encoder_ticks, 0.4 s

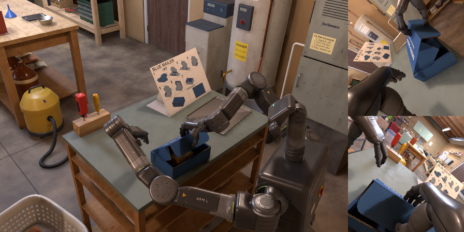R joints 127 15 -96 110 70 -97 106, 489 -6 1018, 21 -5 -98, 95 -24 21, 55, tips 15 11 125, 21 82 126, 4 82 125, -12 80 122, -28 81 109. L joints 97 22 -50 45 97 -95 -72, 648 158 997, 17 -8 -98, 7 99 -7, 96, tips 15 12 123, 21 -106 124, 4 -106 125, -13 -107 122, -28 -105 102. Torso joints 192. Base. Camera -87 936 1874, 48 -68 -55, -81 -58 2
3497,2214,956,3297,2840,941,3259,55,15,11,125,21,82,126,4,82,125,-12,80,122,-28,81,109,3148,2299,1479,2559,3151,970,1230,96,15,12,123,21,-106,124,4,-106,125,-13,-107,122,-28,-105,102,192,0,0,2048

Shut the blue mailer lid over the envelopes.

3497,2213,955,3298,2839,938,3261,33,15,20,124,21,75,125,4,77,124,-12,75,122,-28,77,109,3151,2297,1478,2556,3149,968,1229,96,15,12,123,21,-106,124,4,-106,125,-13,-106,121,-28,-104,103,192,0,0,2048
